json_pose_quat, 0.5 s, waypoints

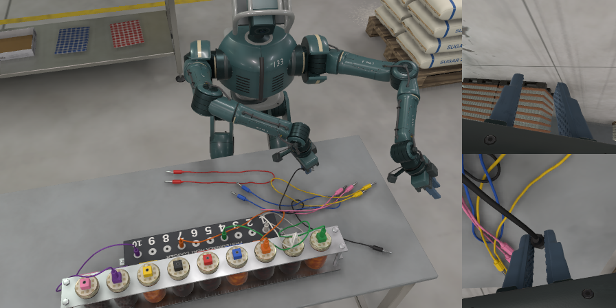R 437 129 931, -12 26 -96, -91 -41 0, 14. L 557 542 924, 24 67 -70, -94 34 0, 36. Base. Camera 1307 -187 2050, -65 4 -76, 7 100 -1
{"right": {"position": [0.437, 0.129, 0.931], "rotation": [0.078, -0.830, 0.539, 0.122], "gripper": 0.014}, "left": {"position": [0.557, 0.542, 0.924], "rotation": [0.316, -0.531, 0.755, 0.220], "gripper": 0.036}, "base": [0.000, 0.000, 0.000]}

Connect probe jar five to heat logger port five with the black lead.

{"right": {"position": [0.438, 0.128, 0.931], "rotation": [0.078, -0.830, 0.539, 0.123], "gripper": 0.000}, "left": {"position": [0.557, 0.541, 0.925], "rotation": [0.316, -0.531, 0.755, 0.221]}, "base": [0.005, -0.042, -0.238]}
